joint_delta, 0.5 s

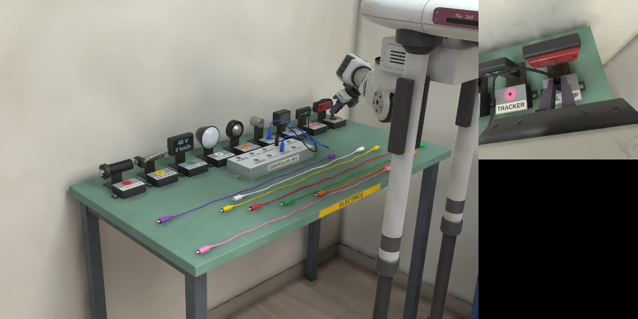R joints 30 92 118 41 -73 -63 -84, 841 -518 63, 63 0 -78, 1 -100 1, 12. Torso joints 667. Base. Camera -554 1283 732, 68 -63 -37, -67 -74 1

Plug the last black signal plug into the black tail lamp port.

R515469499465511516504488 B500500500
